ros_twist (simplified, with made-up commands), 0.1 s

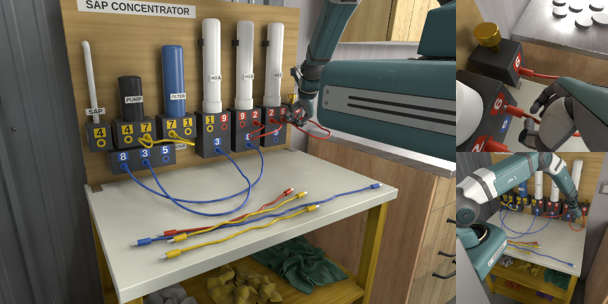R 703 -283 145, 52 41 -75, -7 -85 -52, 4, tips 18 33 106, 18 60 108, 6 44 72. Camera -136 478 404, 82 -48 -32, -51 -86 1

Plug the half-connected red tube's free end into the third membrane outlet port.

twist: {linear: {x: 0.007, y: 0.001, z: -0.001}, angular: {x: 0.00, y: 0.00, z: 0.00}}
gripper: {position: 0.001}
thumb: {thumb_x: 0.000, thumb_y: 0.000, thumb_z: 0.000}
index: {index_x: 0.011, index_y: -0.018, index_z: 0.002}
middle: {middle_x: 0.000, middle_y: 0.000, middle_z: 0.000}
